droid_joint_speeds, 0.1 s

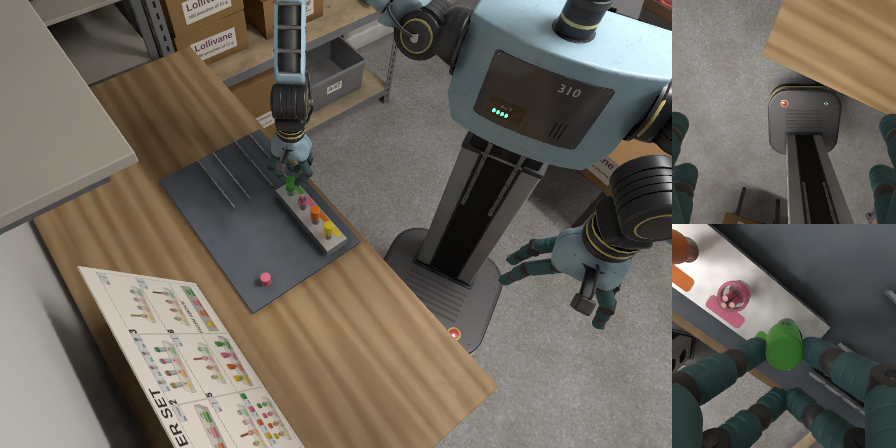R joints 14 117 -55 133 -96 43 -77, 266 -419 96, 2 0 -100, 27 -96 1, 16, tips 18 -16 131, 19 17 131, -19 7 130, -19 -4 131. L joints 102 37 -76 102 -76 109 -22, 434 126 370, 0 0 -100, 0 -100 0, 112, tips 19 66 131, 19 -66 131, -19 -66 131, -19 66 131. Torso joints 783. Base. Camera 830 -38 965, -48 -22 -85, -48 88 4

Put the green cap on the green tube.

[0.02, 0.06, -0.02, 0.02, 0.05, -0.02, -0.05, 0.99, 0.000, 0.000, 0.000, 0.000, 0.000, 0.000, 0.000, 0.000, 0.000, 0.000, 0.000, 0.000, 0.00, 0.00, 0.00, 0.00, 0.00, 0.00, 0.00, 0.00, 0.000, 0.000, 0.000, 0.000, 0.000, 0.000, 0.000, 0.000, 0.000, 0.000, 0.000, 0.000, 0.000, 0.000, 0.000, 0.00]
